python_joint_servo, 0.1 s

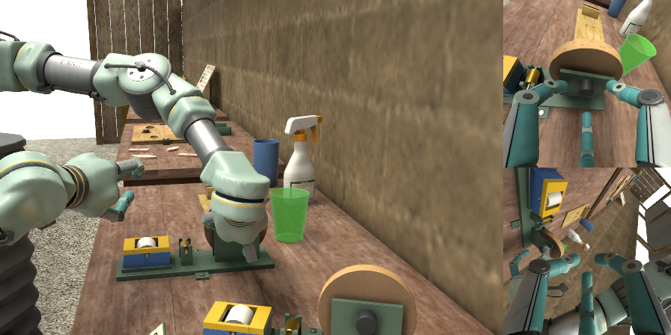R joints 43 26 -55 118 -109 48 129, 397 115 202, 0 98 -21, -19 20 96, 27, tips 0 -21 146, 19 11 147, -19 11 146. L joints 88 0 -135 48 -137 135 60, 553 251 85, -25 80 -55, 51 59 63, 64, tips 0 41 147, 35 -21 147, -33 -19 146. Torso joints 428. Base. Camera 826 -623 420, -27 94 -23, 96 28 0
right.servo_j([0.743, 0.447, -0.959, 2.058, -1.903, 0.845, 2.258])
right.gripper.move(0.027)
right.move_thumb(0.000, -0.021, 0.146)
right.move_index(0.019, 0.011, 0.147)
right.move_middle(-0.019, 0.011, 0.146)
left.servo_j([1.539, -0.001, -2.359, 0.846, -2.389, 2.356, 1.046])
left.gripper.move(0.064)
left.move_thumb(0.000, 0.041, 0.147)
left.move_index(0.035, -0.021, 0.147)
left.move_middle(-0.033, -0.019, 0.146)
torso.move(0.428)
base.move(0.000, 0.000, 0.000)

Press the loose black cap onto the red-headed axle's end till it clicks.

right.move_thumb(0.000, -0.022, 0.146)
left.servo_j([1.562, -0.060, -2.389, 0.777, -2.366, 2.396, 0.971])
left.gripper.move(0.066)
left.move_thumb(0.000, 0.042, 0.147)
left.move_index(0.036, -0.021, 0.147)
left.move_middle(-0.035, -0.021, 0.146)
base.move(0.000, 0.000, 0.001)
